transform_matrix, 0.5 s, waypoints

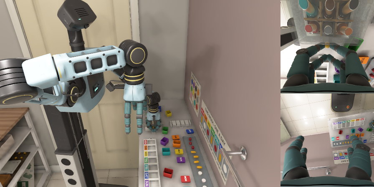R 362 -307 456, 0 0 -100, 0 100 0, 112, tips 19 -66 131, 19 66 131, -19 66 131, -19 -66 131. L 369 163 46, 0 2 -100, 99 17 0, 6, tips 19 11 130, 19 -11 130, -19 -5 130, -19 5 130. Base. Camera 471 -840 831, -15 87 -46, 99 14 -5
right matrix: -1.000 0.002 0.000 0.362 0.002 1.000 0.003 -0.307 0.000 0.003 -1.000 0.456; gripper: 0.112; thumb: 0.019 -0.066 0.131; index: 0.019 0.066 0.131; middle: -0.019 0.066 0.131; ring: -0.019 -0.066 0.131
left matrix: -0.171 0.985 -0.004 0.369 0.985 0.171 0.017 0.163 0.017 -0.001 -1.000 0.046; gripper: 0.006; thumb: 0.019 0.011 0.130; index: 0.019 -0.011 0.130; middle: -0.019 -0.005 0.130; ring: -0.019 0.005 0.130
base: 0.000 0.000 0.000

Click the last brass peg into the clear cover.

right matrix: -1.000 0.002 -0.002 0.364 0.002 1.000 0.002 -0.305 0.002 0.002 -1.000 0.456
left matrix: -0.171 0.985 -0.006 0.369 0.985 0.171 0.006 0.163 0.007 -0.005 -1.000 0.046; gripper: 0.000; thumb: 0.019 0.005 0.128; index: 0.019 -0.001 0.126; middle: -0.019 0.003 0.126; ring: -0.019 -0.003 0.126
base: 0.000 -0.001 0.000
